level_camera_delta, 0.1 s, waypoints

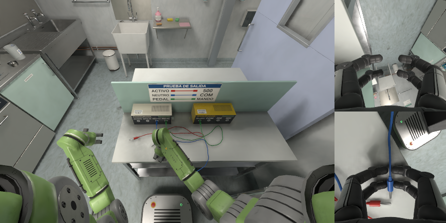R -29 810 281, 0 100 0, -53 0 -85, 4, tips 18 -11 130, 18 10 130, -18 13 131, -18 -14 131. L -428 649 322, -31 82 48, -95 -31 -8, 30, tips 19 23 131, 18 -23 131, -18 -23 131, -18 23 131. Base. Head 0 52. Camera 807, 0 79 61, 100 0 0

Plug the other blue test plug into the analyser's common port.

R500501500500501500496t500503500i500495500m500501500r500499500 L501499501500500500499t500500500i500500500m500500499r500500499 B500500500 E499500
